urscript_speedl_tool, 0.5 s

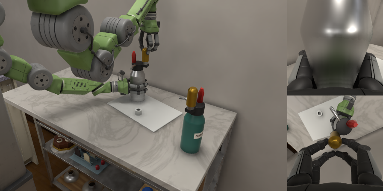R 33 348 1076, 0 100 0, -49 0 87, 28, tips 18 -22 146, 18 22 146, -18 6 141, -18 -6 141. L 21 546 1091, 98 0 18, 18 0 -98, 30, tips 19 27 143, 18 -19 143, -18 -20 143, -18 19 143. Base. Camera 1556, 1 49 87, 100 -2 0

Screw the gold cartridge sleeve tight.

speedl(in_tool([0.019, -0.031, 0.000, 0.00, 0.00, 2.12]), a=5) # right
rq_move(228) # right
set_thumb([0.000, 0.000, 0.000]) # right
set_index([0.000, 0.000, 0.000]) # right
set_middle([0.000, 0.000, 0.000]) # right
set_ring([0.000, 0.000, 0.000]) # right
speedl(in_tool([0.000, 0.000, 0.000, 0.00, 0.00, 0.00]), a=5) # left
rq_move(224) # left
set_thumb([0.000, 0.000, 0.000]) # left
set_index([0.000, 0.000, 0.000]) # left
set_middle([0.000, 0.000, 0.000]) # left
set_ring([0.000, 0.000, 0.000]) # left
set_base([0.000, 0.000, 0.000])
